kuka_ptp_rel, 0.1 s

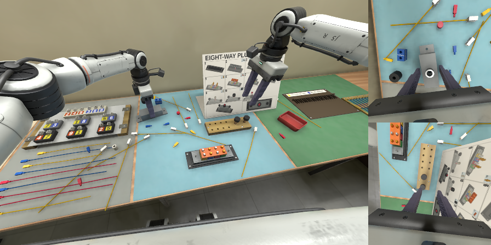R joints 102 48 -97 77 -83 93 -66, 540 -330 147, 0 0 -100, 100 8 0, 50. L joints 93 6 -113 40 109 -78 -41, 623 120 35, 0 0 -100, -95 -31 0, 63. Torso joints 282. Base. Head -6 50. Camera 147 -8 485, 64 -6 -76, -10 -100 0

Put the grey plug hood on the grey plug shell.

L: PTP_REL {A1 -0.02, A2 0.00, A3 0.02, A4 -0.05, A5 0.01, A6 -0.02, A7 -0.04}
L: GRIP(38.6)
